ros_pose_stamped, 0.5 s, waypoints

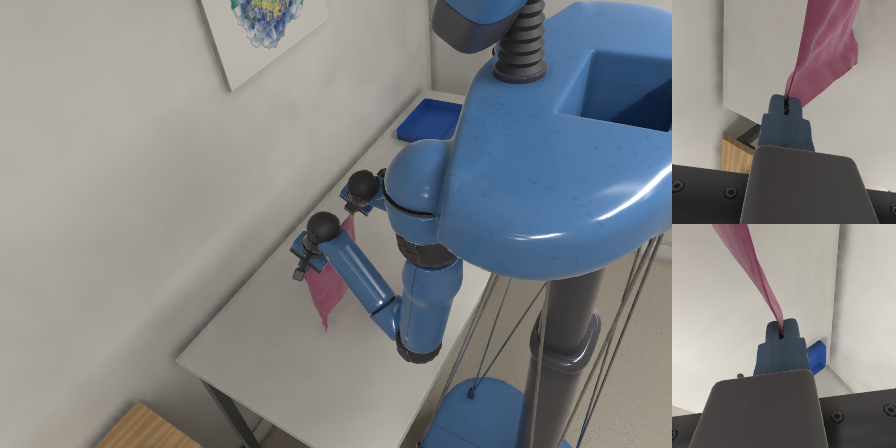R 502 -134 1116, 45 -40 -80, 87 0 50, 2. L 502 127 1116, 49 -3 -87, -87 0 -49, 2. Base. Camera -194 735 2086, 50 -54 -68, -82 -55 -16
right_pose: {position: {x: 0.5020, y: -0.1335, z: 1.1161}, orientation: {x: 0.708, y: 0.630, z: 0.037, w: 0.318}}
right_gripper: {position: 0.0019}
left_pose: {position: {x: 0.5017, y: 0.1267, z: 1.1161}, orientation: {x: -0.680, y: 0.689, z: -0.190, w: 0.168}}
left_gripper: {position: 0.0019}
base: {forward: 0.0000, left: 0.0000, turn_left: 0.000}

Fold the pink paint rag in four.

right_pose: {position: {x: 0.4977, y: -0.1337, z: 1.1229}, orientation: {x: 0.707, y: 0.628, z: 0.037, w: 0.322}}
right_gripper: {position: 0.0000}
left_pose: {position: {x: 0.4967, y: 0.1264, z: 1.1227}, orientation: {x: -0.679, y: 0.688, z: -0.192, w: 0.170}}
left_gripper: {position: 0.0003}
base: {forward: 0.0001, left: 0.0001, turn_left: 0.000}
